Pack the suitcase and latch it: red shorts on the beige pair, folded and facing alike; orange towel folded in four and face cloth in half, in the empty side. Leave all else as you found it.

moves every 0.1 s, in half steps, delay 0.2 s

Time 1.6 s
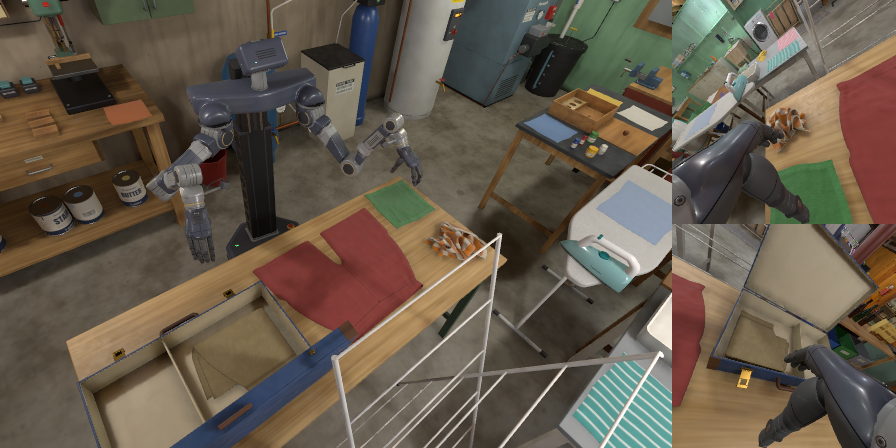C547 R416740439500600501531501405096t515488623i521606624m504606625r487607622l472604602e361736504 L596745547500600500422499563096t515512623i521394624m504394625r487393622l472396602e544759582

R445464442498508500500 L546464533500484500500
R459474460 L533474525500490498500
R483488485500502500500 L514488512
L503498504500498500500
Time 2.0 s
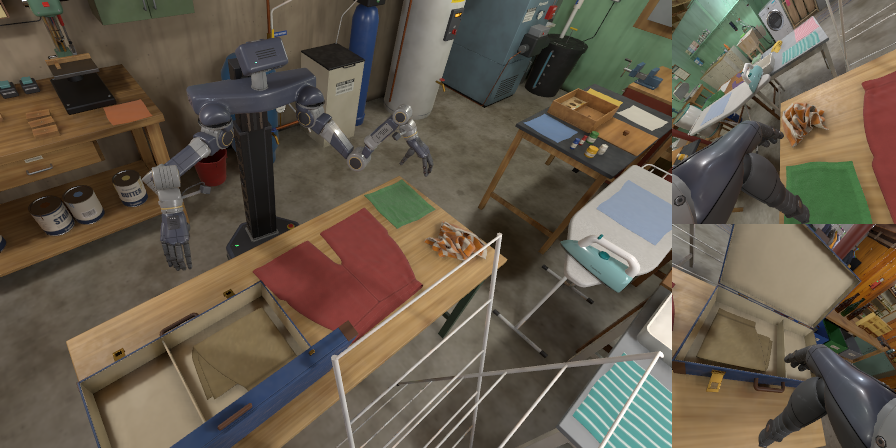C547 R402732424500600500525500403096t515488623i521606624m504606625r487607622l472604602e361728502 L608737554500600500415500553096t515512623i521394624m504394625r487393622l472396602e550751583

hold
hold
L496498501
hold
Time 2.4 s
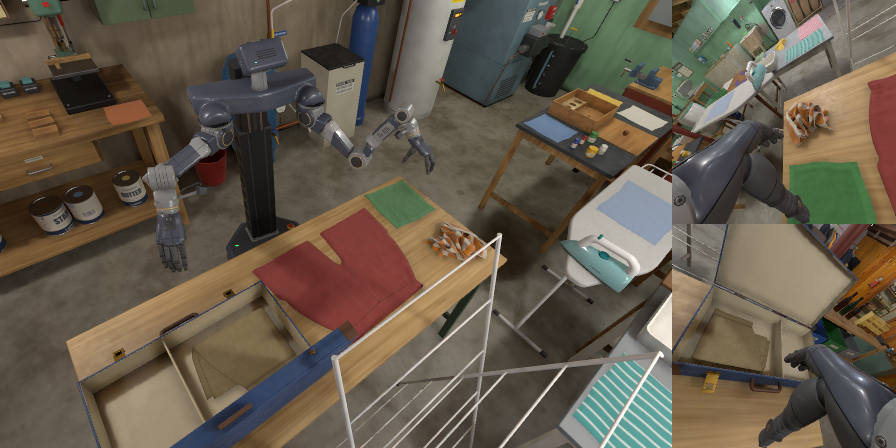C547 R401731423500600500524500403096t515488623i521606624m504606625r487607622l472604602e361726501 L609736555500600500414500551096t515512623i521394624m504394625r487393622l472396602e551750583

R499498504
L500500502
R499498504
hold
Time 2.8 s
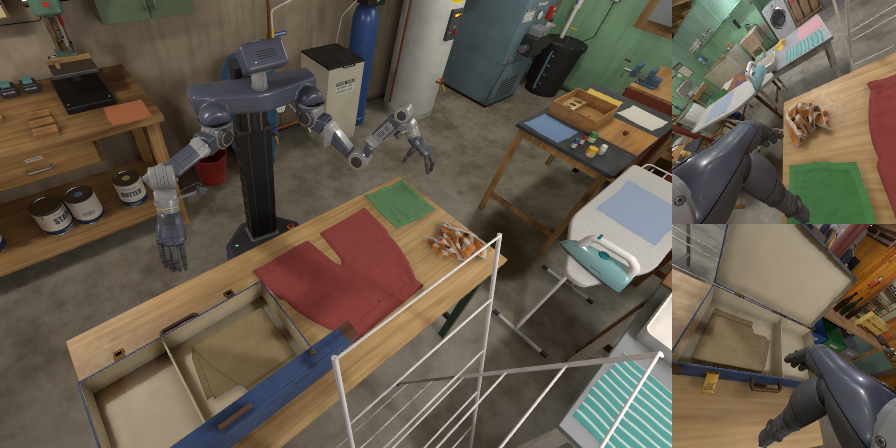C547 R401731423500600500524500403096t515488623i521606624m504606625r487607622l472604602e361726501 L608736555500600500414500551096t515512623i521394624m504394625r487393622l472396602e551750583

hold
R518510533500488500500t500505501i500496501m500495500r500495500l500497502 L493508497498508500500t500495501i500504501m500505500r500505500l500503502
R535522565500476500500t500512501i500488501m500488500r500488500l500491505 L488518490498516500500t500489501i500512501m500512500r500512500l500509505
R539526576500472500500i500488501m500488500r500488500 L488522488500520500500t500489501i500512501m500512500r500512500
R539526576500472500500t500513500i500488500m500488500r500488500l501491504e485540521 L488522488500520500500t500487500i500512500m500512500r500512500l501509504
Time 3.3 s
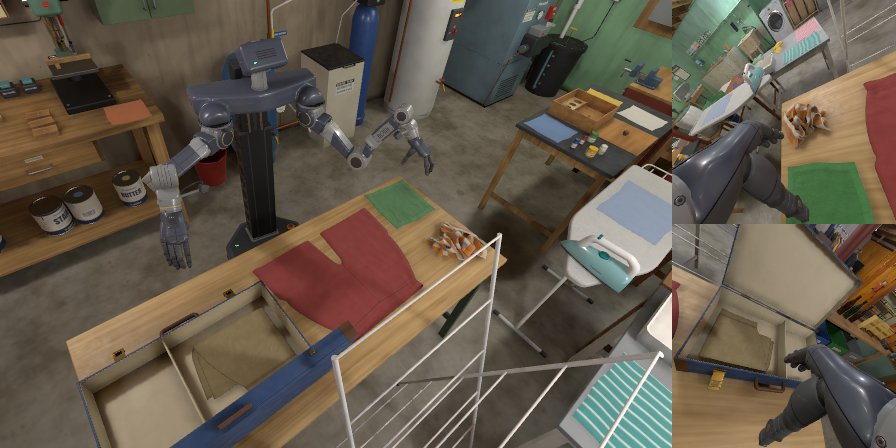C547 R403732426500600500528500404096t515489623i521605625m504605625r487606622l472604602e360728502 L608737554500600500416500553096t515511623i521395625m504395625r487394622l472396603e551751583

R539526576500472500500t500512500i500489500m500488500r500488500l501490503 L488522488500518500500t500488500i500511500m500512500r500512500l501510503
R539528576500470500500t500513500i500489500m500488500r500488500l501491502 L486522488500518498500t500488500i500511500m500512500r500512500l501509502
R541528576502470500500t500506500i500498500m500499500r500494500l500494501 L485522486500520498500t500495500i500502500m500502500r500506500l500506501
R541526574502472500500t501518499i500492500m500496500r500495500l500495500 L487522486500520500500t501482499i500508500m500504500r500505500l500505500
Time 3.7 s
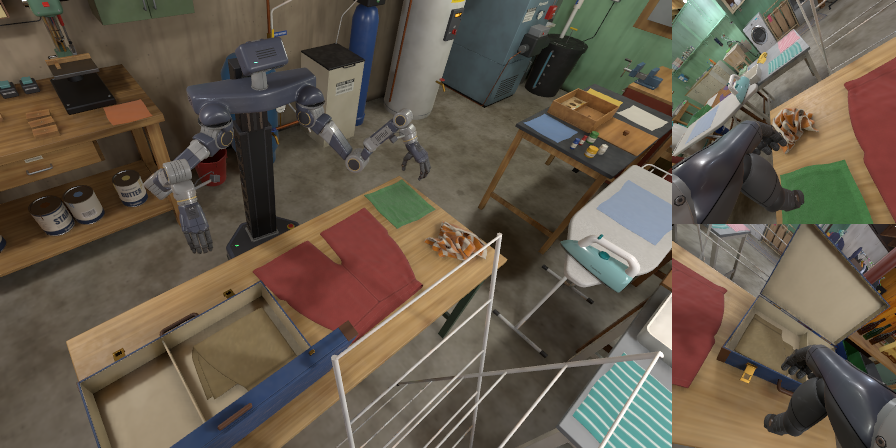C547 R413739444500600499550500413065t515507624i521587626m504587625r488587622l473590609e357737507 L605743551500600500425500567066t515494624i521413626m504413625r488412622l473410609e549754584

R539526574502472500500t500501500i500499500m500499500e498532514 L488522488500518502500t500498500i500501500m500501500
R539526576502472500500t501513498i500491499m500493499r500498500e500530514 L488522488500518500500t501486498i500509499m500506499
R539526574500472498500t499494500i500500499m500497500e503532516 L486522488500518500500t499505500i500500499m500503500
R539526574500472498500 L486520488498518500500
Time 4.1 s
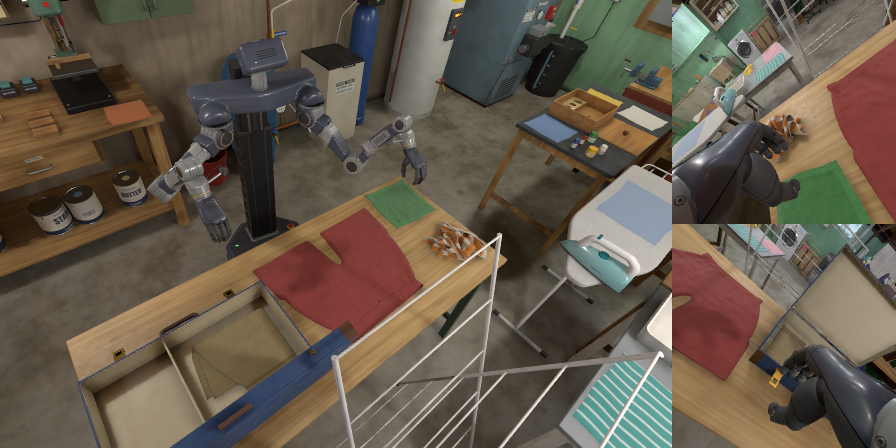C547 R422745461500600500567500426049t515518624i521580626m504583625r488581622l473583609e357745510 L602748547500600500436500577049t516482624i521420626m504417625r488419622l473417609e547758584

R539528574502472500500 L487520486498520500500
R541526574502470500500 L487522486500520500500
R541526574500470500500i500500501 L488522488500518500500i500500501
R539528574500472500500 L488522488500518500500t500501500
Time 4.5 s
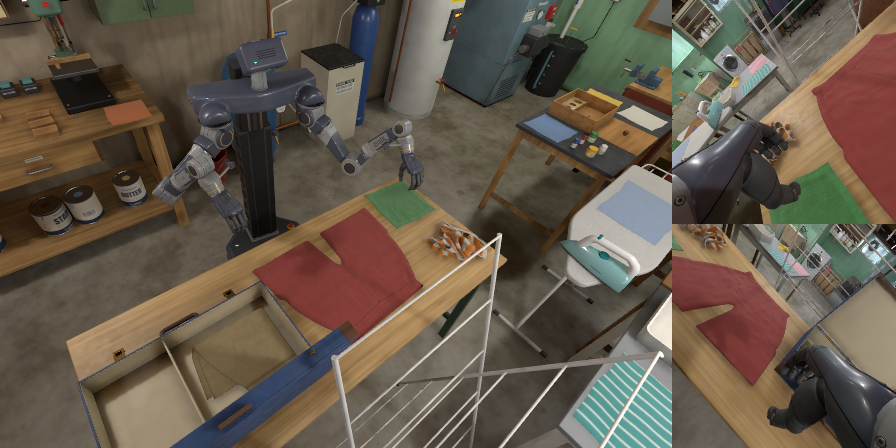C547 R431751477500600500582500442051t515514624i521580625m504580625r488581622l473583609e358753514 L599752544500600500448500585051t515486624i521420625m504420625r488419622l473417609e545760584

R539526574502472500500e513520506 L486522488500518500500
R539526574502472500500 L485520486500518500500
R539526574500472500500 L488520488500518500500
R539526574500472500500 L488522488500520500500
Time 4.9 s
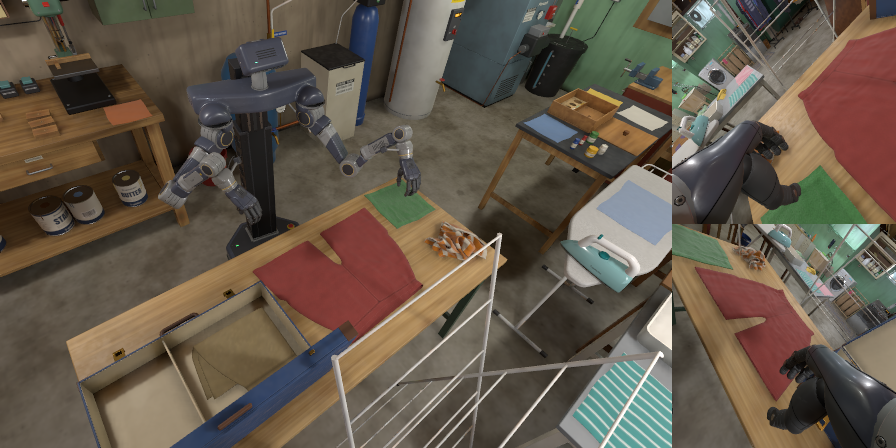C547 R439756491500600500591500459052t515514624i521580626m504580625r488581622l473583609e361758516 L597757541500600500459500591052t515486624i521420626m504420625r488419622l473417609e543763585

R539526574500472500500 L486522488500520500500
R539528574500472500500 L485520486498518500500
R539528574500472500500 L487520486498518500500
R539526574502472498500e526514498 L485522486500520500500
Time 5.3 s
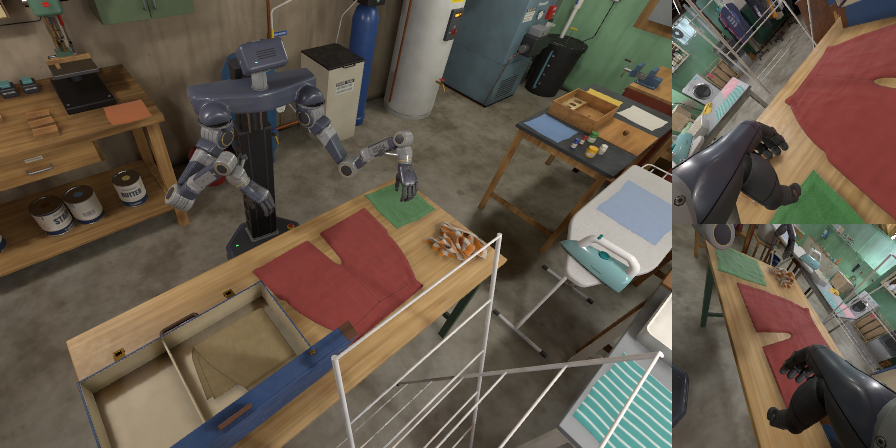C547 R449763509499600500598500482052t515514624i521580626m504580625r488581622l473583609e366763516 L594763538500600500474500597052t515487624i521420626m504420625r488419622l473417609e541764585

R539526574502472498500 L485522486500520500500
R539526574500472500500 L486520488500518500500
R539522574500472500500 L486518488500518500500
R538518571500472500500 L488518488500518500500
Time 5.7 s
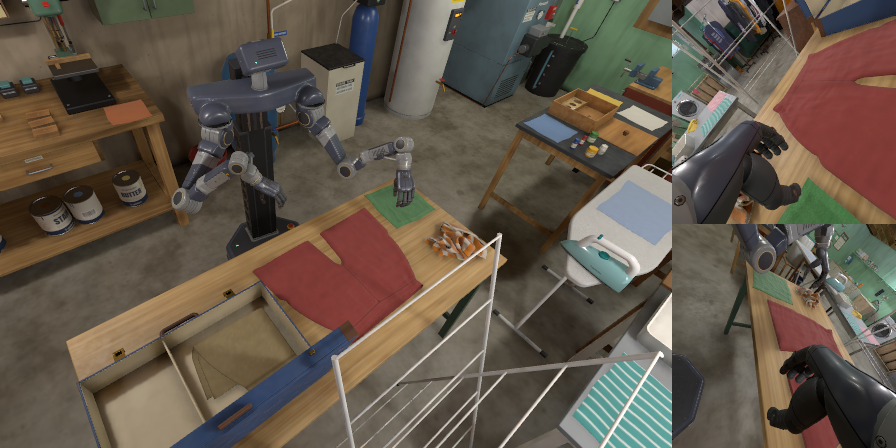C547 R458769525500600500600500504052t515514624i521580626m504580625r488581622l473583609e372767516 L591768534500600500489500599052t515487624i521420626m504420625r488419622l473417609e540766585

R538516571500472498500 L487516486500518500500
R537518571500474498500 L485516486500518500500
R537518573502474500500 L486514488498518500500
R537516573502472500500 L486516488498518500500
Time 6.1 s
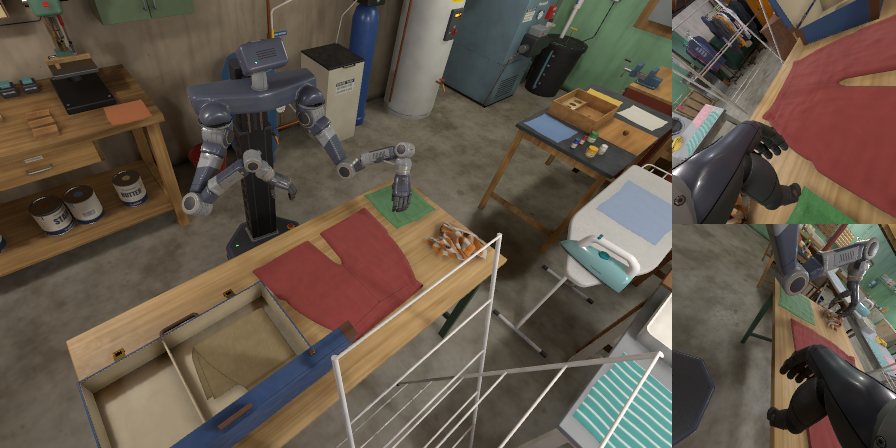C547 R467774541500600500597500525052t515514624i521580626m504580625r488581622l473583609e383768512 L589772531500600500503500600052t515487624i521420626m504420625r488419622l473417609e540766585

R537516571500472498500e561492488 L488516488500518500500
R537516571500474500500 L488516488500518500500
R537516571500474500500 L485514486500518498500
R537516571502472498500 L485516486500518498500
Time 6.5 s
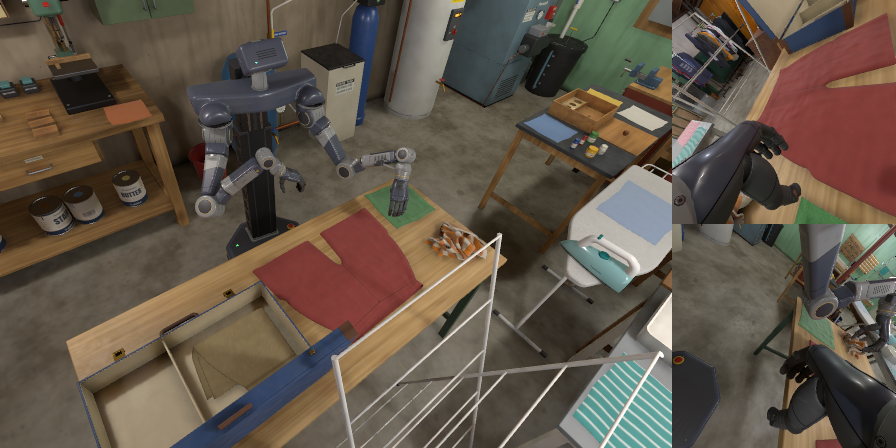C547 R476778556500600500589501545052t515514624i521580626m504580625r488581622l473583609e396768510 L586776528499600500517500599052t515487624i521420626m504420625r488419622l473417609e539766584

R537516571502472498500 L485516486500518500500
R537516571500474498500 L486514488500518500500
R538516571500474498500 L486514488500518500500
R537518571500472500500 L485516486500518500500
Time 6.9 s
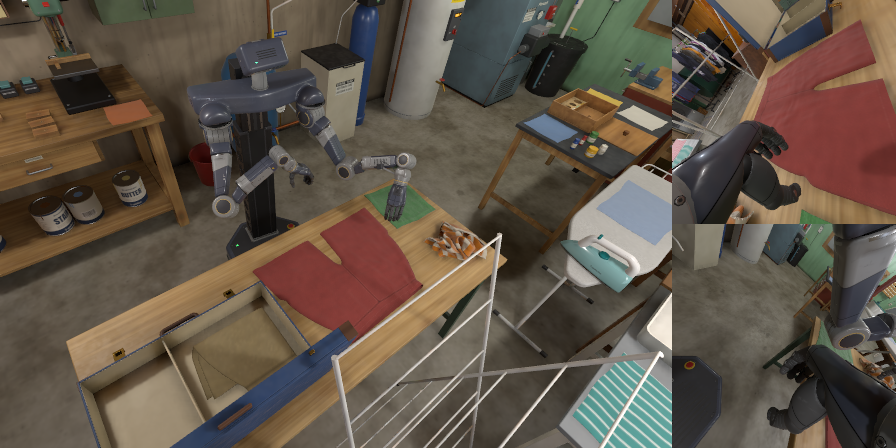C547 R484782572500600500578500563052t515514624i521580626m504580625r488581622l473583609e412767510 L583780525500600500530500595052t515487624i521420626m504420625r488419622l473417609e539766584

R537518571502472500500 L485516486500518500500
R537516571502474498500e567484523 L486516488500518500500
R537516571500474498500 L486516488500518500500
R534514565500474498500 L486514488500516500500
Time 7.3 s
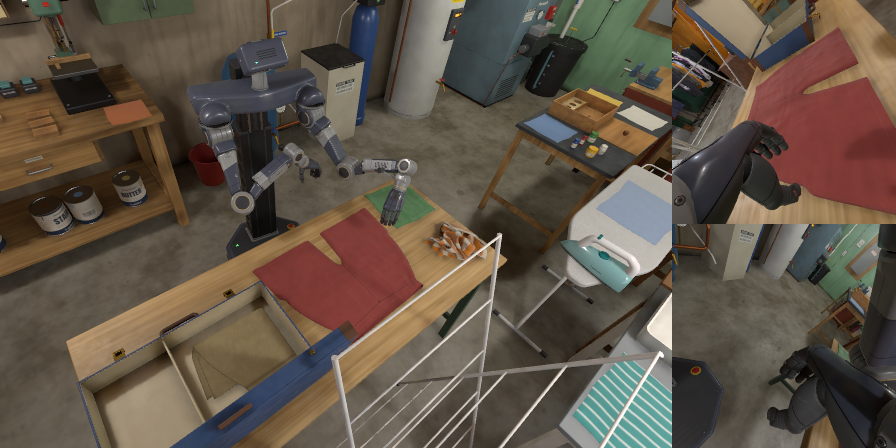C547 R493786588499600500563501577052t515514624i521580626m504580625r488581622l473583609e428764514 L581783522500600500543500590052t515487624i521420626m504420625r488419622l473417609e539765583

R519508541502484500500 L490506491
hold
hold
hold
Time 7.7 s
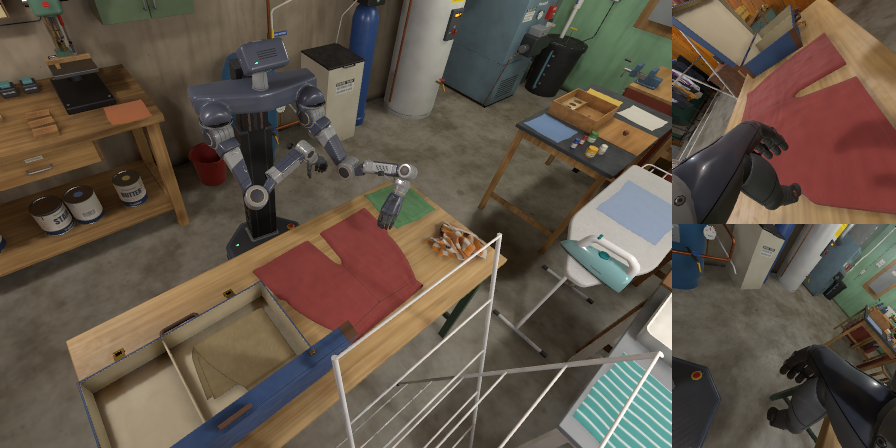C547 R500788599499600500551501586052t515514624i521580626m504580625r488581622l473583609e441761520 L579786520500600500551500586052t515487624i521420626m504420625r488419622l473417609e539764581

L498498502498502500500
L498500502
L498498502500500500500
R498500498
